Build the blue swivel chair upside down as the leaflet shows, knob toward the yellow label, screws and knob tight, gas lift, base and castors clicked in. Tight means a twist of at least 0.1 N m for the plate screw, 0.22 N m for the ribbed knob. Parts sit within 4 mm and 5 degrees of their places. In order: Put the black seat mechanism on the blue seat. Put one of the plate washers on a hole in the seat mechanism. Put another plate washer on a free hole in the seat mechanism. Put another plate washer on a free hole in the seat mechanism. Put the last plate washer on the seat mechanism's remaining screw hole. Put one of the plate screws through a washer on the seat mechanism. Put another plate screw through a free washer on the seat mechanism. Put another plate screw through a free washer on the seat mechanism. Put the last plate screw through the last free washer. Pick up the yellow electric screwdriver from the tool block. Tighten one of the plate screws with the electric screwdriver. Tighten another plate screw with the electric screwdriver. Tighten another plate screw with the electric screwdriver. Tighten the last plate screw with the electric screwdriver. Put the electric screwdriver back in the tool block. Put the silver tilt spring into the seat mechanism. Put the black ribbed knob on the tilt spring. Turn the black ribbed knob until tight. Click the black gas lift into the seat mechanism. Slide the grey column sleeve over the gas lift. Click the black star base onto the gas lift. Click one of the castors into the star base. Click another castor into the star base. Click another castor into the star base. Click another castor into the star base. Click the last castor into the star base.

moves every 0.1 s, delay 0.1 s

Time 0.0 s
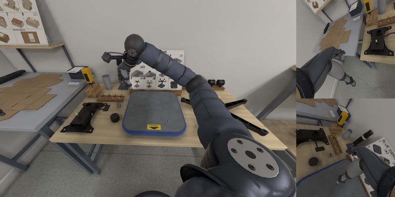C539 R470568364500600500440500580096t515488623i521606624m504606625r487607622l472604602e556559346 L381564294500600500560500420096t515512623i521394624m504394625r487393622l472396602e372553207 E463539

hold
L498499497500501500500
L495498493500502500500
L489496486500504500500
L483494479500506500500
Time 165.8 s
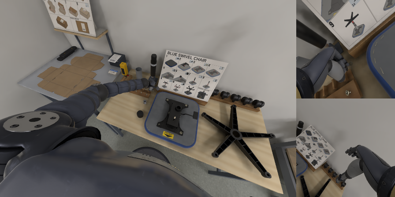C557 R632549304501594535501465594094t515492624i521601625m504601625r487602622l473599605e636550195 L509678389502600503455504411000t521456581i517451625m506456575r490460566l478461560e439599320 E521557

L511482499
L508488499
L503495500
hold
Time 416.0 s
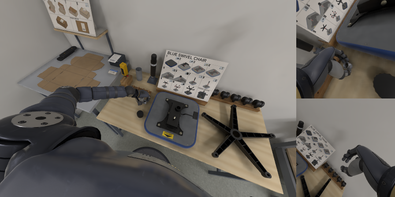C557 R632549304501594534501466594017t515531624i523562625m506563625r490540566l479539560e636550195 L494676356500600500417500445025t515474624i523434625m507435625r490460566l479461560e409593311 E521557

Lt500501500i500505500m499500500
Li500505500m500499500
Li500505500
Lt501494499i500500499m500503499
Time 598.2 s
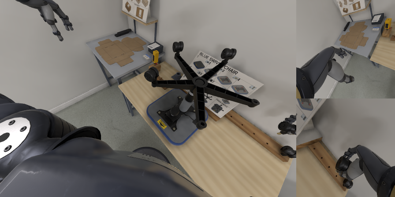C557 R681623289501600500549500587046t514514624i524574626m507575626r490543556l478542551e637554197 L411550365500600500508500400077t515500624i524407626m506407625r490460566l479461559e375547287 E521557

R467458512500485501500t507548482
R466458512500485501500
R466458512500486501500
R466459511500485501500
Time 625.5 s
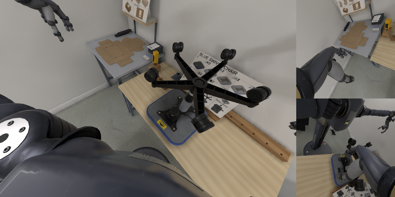C557 R606560265499600501400499503068t515505624i524588625m506588626r490540566l478539559e637549199 L411550365501600500508500400077t515500624i524407626m506407625r490460566l479461559e374547287 E521557

R538502494499504499500
R527502496
R518501498
R508500499
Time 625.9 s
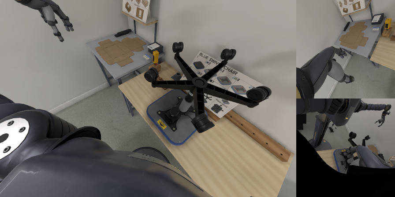C557 R622561262499600500401499510068t515505624i524588625m506588626r490540566l478539559e636549195 L411550365501600500508500400077t515500624i524407626m506407625r490460566l479461559e374547287 E521557

R502500500
hold
hold
hold
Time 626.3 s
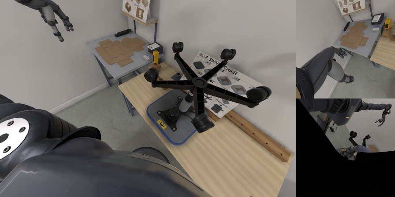C557 R625561262500600500401499510068t515505624i524588625m506588626r490540566l478539559e636549196 L411550365501600500508500400077t515500624i524407626m506407625r490460566l479461559e374547287 E521557

hold
hold
hold
hold
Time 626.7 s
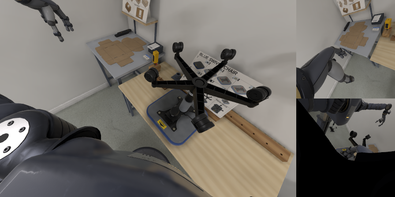C557 R625561262500600500401500510068t515505624i524588625m506588626r490540566l478539559e636549196 L411550365501600500508500400077t515500624i524407626m506407625r490460566l479461559e374547287 E521557

hold
hold
hold
hold
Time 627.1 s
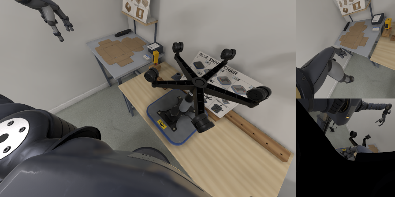C557 R625561262500600500401500510068t515505624i524588625m506588626r490540566l478539559e636549196 L411550365501600500508500400077t515500624i524407626m506407625r490460566l479461559e374547287 E521557

done
